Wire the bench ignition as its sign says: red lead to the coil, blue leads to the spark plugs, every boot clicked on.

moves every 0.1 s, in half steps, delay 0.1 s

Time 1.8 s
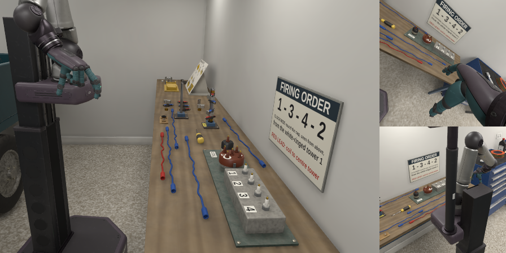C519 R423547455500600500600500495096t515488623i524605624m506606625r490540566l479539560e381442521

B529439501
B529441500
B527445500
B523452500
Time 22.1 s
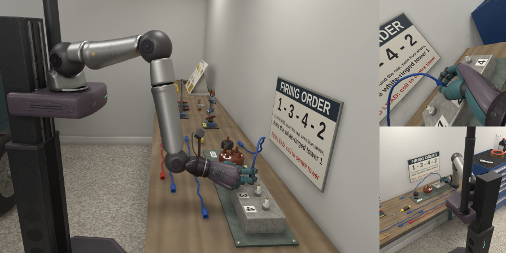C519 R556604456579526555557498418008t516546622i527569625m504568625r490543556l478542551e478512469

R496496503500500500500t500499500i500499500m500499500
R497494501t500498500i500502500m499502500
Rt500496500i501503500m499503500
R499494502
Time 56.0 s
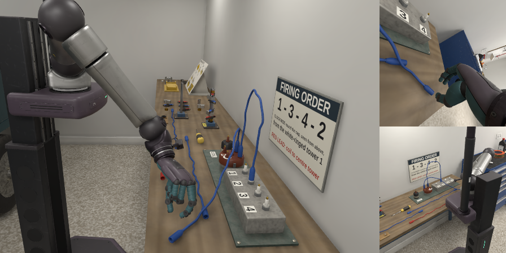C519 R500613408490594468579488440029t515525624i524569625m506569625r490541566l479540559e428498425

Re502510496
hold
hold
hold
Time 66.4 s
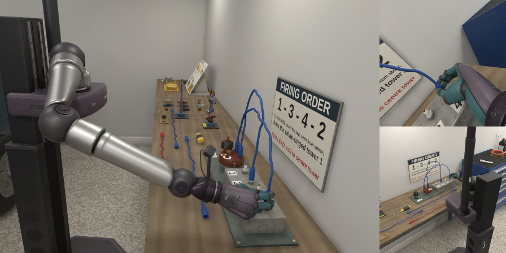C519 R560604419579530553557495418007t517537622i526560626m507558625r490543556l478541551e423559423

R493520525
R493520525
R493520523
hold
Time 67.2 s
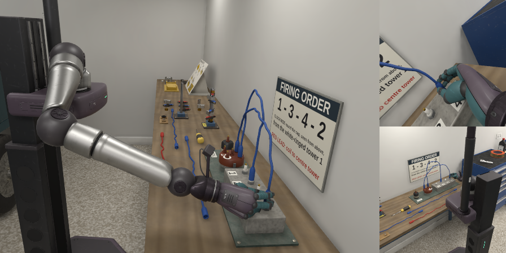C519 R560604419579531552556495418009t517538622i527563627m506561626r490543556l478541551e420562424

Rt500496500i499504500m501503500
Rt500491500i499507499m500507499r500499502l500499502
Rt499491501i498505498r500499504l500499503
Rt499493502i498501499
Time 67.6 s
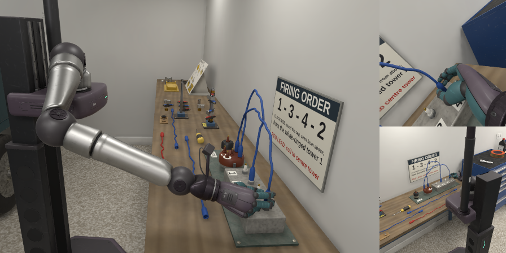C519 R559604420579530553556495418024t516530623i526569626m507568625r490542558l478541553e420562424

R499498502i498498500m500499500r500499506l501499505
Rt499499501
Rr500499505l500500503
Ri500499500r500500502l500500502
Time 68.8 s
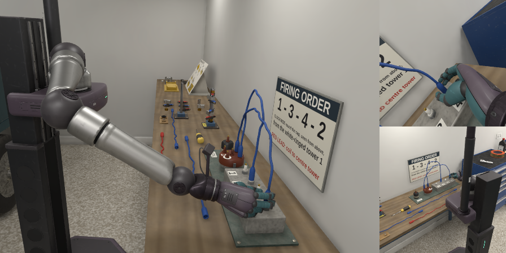C519 R560604420579530553556495418025t515527624i524567626m507567625r490540566l478540559e428545421

R499500502e558424512
Re564430519
Re565432526
R497498501e569436532
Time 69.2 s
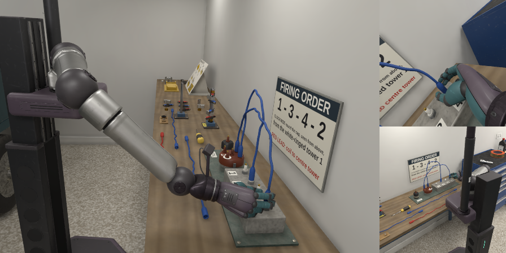C519 R560604420579530553556495418025t515527624i524567626m507567625r490540566l478540559e438533424

hold
hold
hold
hold
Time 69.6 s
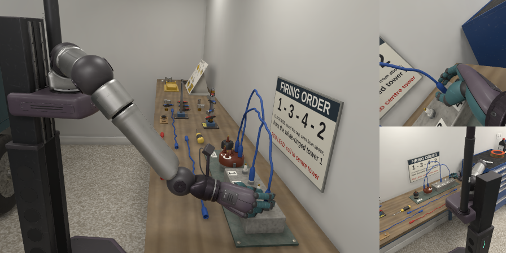C519 R559604420579530553556495418025t515527624i524567626m507567625r490540566l478540559e444528426

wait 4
R497500501
R492494498501502503500t500497500i500502500m500503500
R476476486502504505500e571414556
R456456477505510509500t500498500e643362634
R438442482506518516500e697348721
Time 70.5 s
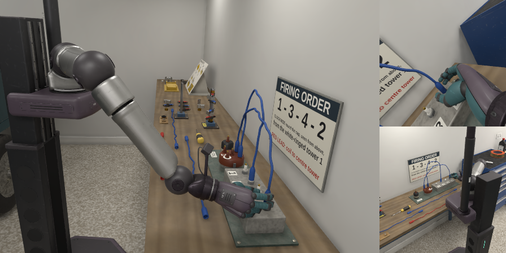C519 R556603419579532552556499417030t515524624i524569626m507569625r490540566l478540559e451519432

R427436496509528524500
R423440537509536528500
R428452572509536528500
R449490589510526525500
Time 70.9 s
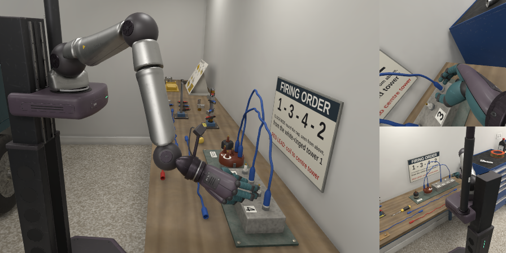C519 R545595423582541541540510409030t515524624i524569626m507570625r490540566l478540559e469496461

R468502573509518519500
R479504554507512514500e513472557
R481504546504510511500
R479506545504508511500e523490573
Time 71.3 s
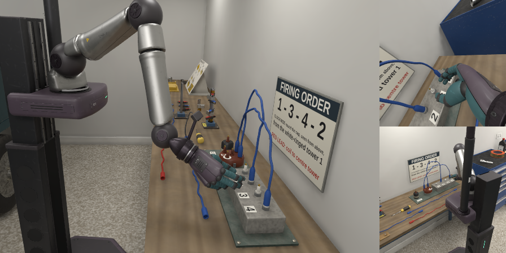C519 R540596435581548534529518406030t515524624i524569626m507570625r490540566l478540559e471489471

R477508544506510511500e544514631
R475510544506510511500e562552702
R482500542504510511500e557582737
R486492544502510510500e531580711
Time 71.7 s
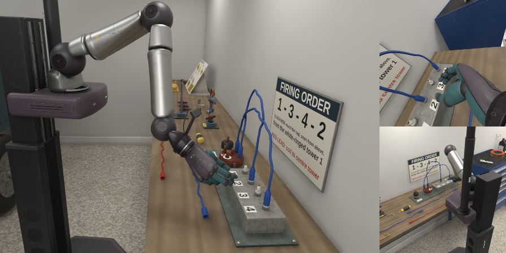C519 R536598441579552532523523406030t515524624i524569626m507570625r490540566l478540559e480495499

R488488543503510508500e505552657
R484494543503512508500e491522604
R480500542505512509500e484500572
R473502562507516514500e471482579
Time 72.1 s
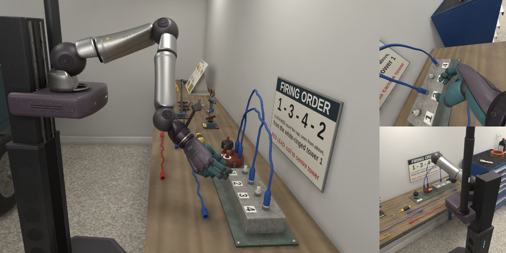C519 R534597449578556528516526405030t515524624i524569626m507570625r490540566l478540559e480501522

R462504590509522522500e452470608
R453504619511528529500e431460627
R445506631511530532500e419446616
R444504633513532533500e417428582
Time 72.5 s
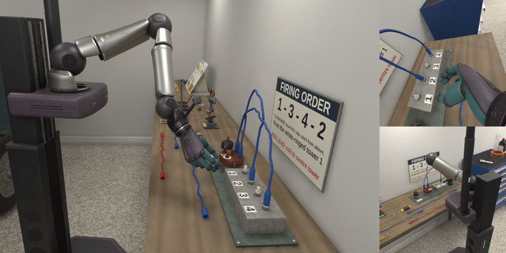C519 R527598466573565521498533405030t515524624i524569626m507570625r490540566l478540559e470494541

R445508631515532534500e425408533
R448506630513532533500
R448506628513532533500
R449502631513530533500e476400405
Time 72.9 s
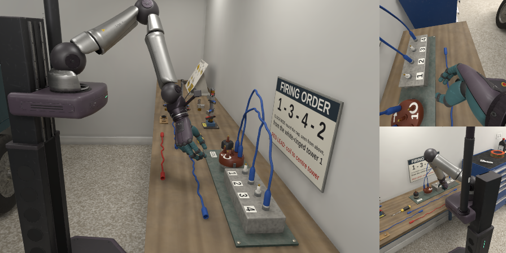C519 R518600489563577513473537411030t515524624i524569626m507570625r490540566l478540559e458478543

R449502631513530533500e493426397
R450502634513530533500e508454402
R450504634515530534500e522480411
R450504634515532534500e533500420
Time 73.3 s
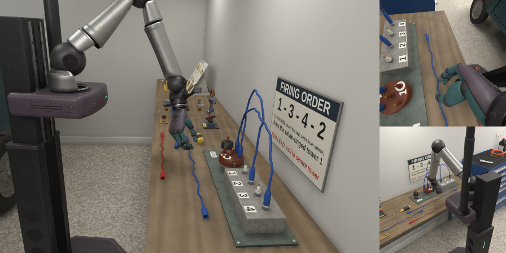C519 R507602514547588509447536423030t515524624i524569626m507570625r490540566l478540559e458468527

R449506633515532534500e544520430
R449506633516532532500e551536438
R449506631518532533500e557550445
R449506631518532533500e561564449
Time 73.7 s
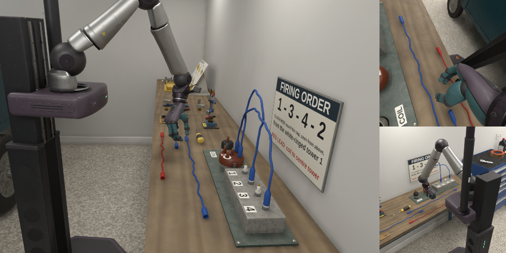C519 R499603534533594508430530436030t515524624i524569626m507570625r490540566l478540559e465473517

R452506630518532533500e563578455
R449506631516532532500e564592462
R450506629516532532500e562604467
R450508629515532534500e558614476
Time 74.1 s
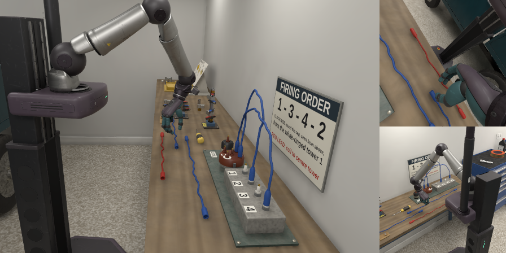C519 R490605557517598512414520453030t515524624i524569626m507570625r490540566l478540559e476487511

R451508627515532534500e552624483
R449508626516532532500e544630490
R447508626516532532500e536636499
R454518611514532531500e526642501
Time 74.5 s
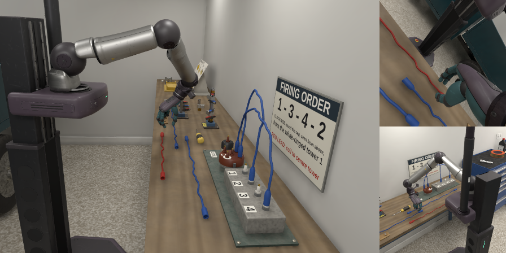C519 R481606579500598519404506471030t515524624i524569626m507570625r490540566l478540559e484508509

R464536587514532531500e517640497
R477544553512528526500
R489542524510522520500e503588484
R497528505507512512500e500554482
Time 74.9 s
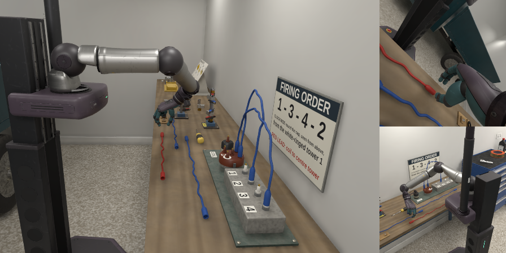C519 R476613592487595527401490489030t515524624i524569626m507570625r490540566l478540559e486528508

hold
hold
hold
hold
R496498498
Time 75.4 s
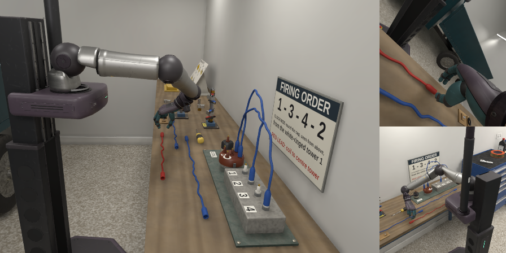C519 R476615592486595528401488490030t515524624i524569626m507570625r490540566l478540559e486532507

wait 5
R499498497
R500498496
hold
hold
hold
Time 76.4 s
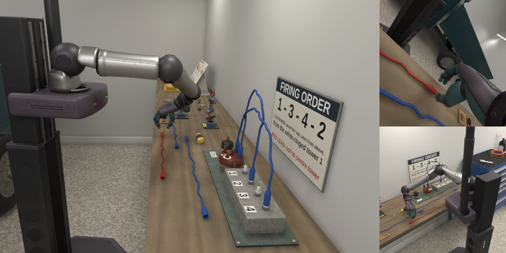C519 R476615591486595528401488490030t515524624i524569626m507570625r490540566l478540559e486532507

R496504498
R495526497500502500500
R491548496500504500500
R491558496
R493552497t500505500i500494500m500495500
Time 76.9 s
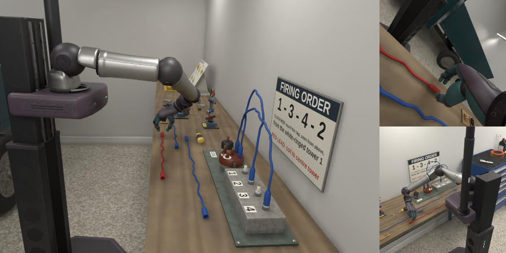C519 R475621591486595528401488491030t515524624i524569626m507570625r490540566l478540559e486536507

R495536497
R496520498t500505500i500493500m500495500
Rt500504500i500493500m500495500
Rt500504500i500493500m500495500
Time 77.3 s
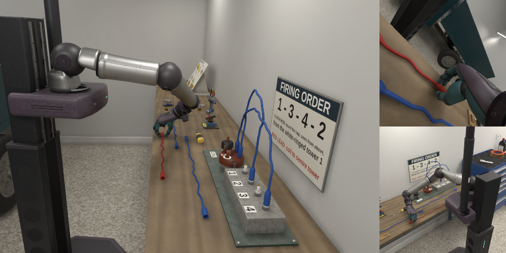C519 R475626591486595528401488492017t515530624i524561626m507563625r490540566l478540559e485539508

Rt500504500i500497499m500495500
R498500499t500499500i499499499m500494500
Rm500494500
Rt501508498i499494498m499497498
